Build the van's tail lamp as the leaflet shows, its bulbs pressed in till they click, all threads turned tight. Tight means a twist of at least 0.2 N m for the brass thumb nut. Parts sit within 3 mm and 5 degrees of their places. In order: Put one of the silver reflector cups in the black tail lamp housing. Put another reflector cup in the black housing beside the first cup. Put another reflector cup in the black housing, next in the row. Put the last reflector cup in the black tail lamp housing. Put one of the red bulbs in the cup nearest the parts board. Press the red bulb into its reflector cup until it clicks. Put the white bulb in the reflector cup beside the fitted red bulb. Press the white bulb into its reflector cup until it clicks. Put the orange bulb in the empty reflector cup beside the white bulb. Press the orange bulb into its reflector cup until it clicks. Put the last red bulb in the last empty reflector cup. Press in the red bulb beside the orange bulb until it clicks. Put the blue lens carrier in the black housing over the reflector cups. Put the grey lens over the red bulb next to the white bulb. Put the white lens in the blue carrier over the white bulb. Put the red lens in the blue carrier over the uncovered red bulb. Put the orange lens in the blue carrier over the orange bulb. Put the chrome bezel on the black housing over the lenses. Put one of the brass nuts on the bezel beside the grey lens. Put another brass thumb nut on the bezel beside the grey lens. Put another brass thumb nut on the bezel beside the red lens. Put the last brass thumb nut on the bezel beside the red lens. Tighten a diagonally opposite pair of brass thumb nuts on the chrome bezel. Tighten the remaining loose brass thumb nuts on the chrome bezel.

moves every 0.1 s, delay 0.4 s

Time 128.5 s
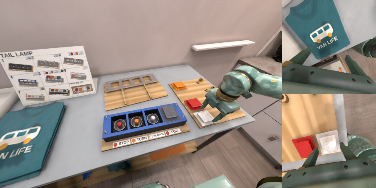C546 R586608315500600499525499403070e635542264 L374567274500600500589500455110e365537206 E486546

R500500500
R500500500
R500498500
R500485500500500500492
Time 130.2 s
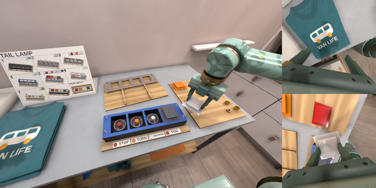C546 R557586317501600500577499436055e621537290 L374567273500600500589500455110e365537206 E486546

R451501488500469501500
R455501488500470501500
R464505490500477501500
R475510493500485501500
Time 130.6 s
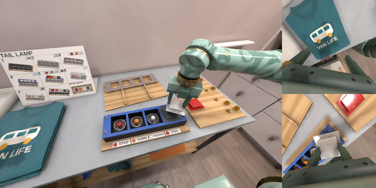C546 R535586315501600500598499479055e604534305 L374567273500600500589500455110e365537206 E486546

R487511496500493501500
R496509498
R500506499
R500503500500500500500
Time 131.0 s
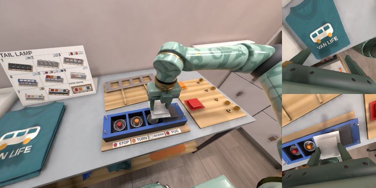C546 R517588310501600501598499518055e589534313 L374567273500600500589500455110e365537206 E486546

R500501500
hold
hold
R501508499
